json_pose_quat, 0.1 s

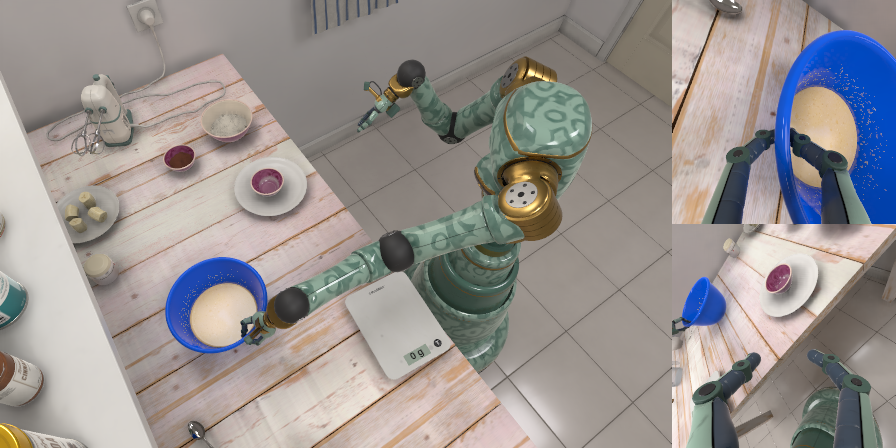R 404 -106 182, 59 45 -67, 10 -86 -50, 36, tips 0 -24 96, 0 23 97. L 551 445 92, 59 24 -77, 73 -58 38, 0, tips 0 4 96, 0 -3 96. Camera 307 690 1049, 10 -50 -86, -98 -20 0
{"right": {"position": [0.404, -0.106, 0.182], "rotation": [0.260, -0.912, 0.035, -0.315], "gripper": 0.036, "thumb": [0.000, -0.024, 0.096], "index": [0.000, 0.023, 0.097]}, "left": {"position": [0.551, 0.445, 0.092], "rotation": [0.042, 0.822, 0.458, 0.334], "gripper": 0.000, "thumb": [0.000, 0.004, 0.096], "index": [0.000, -0.003, 0.096]}}

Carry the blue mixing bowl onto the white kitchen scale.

{"right": {"position": [0.418, -0.074, 0.180], "thumb": [0.000, -0.023, 0.096], "index": [0.000, 0.023, 0.096]}, "left": {"position": [0.545, 0.441, 0.092], "rotation": [0.057, 0.843, 0.417, 0.336], "thumb": [0.000, -0.024, 0.071], "index": [0.000, 0.031, 0.055]}}
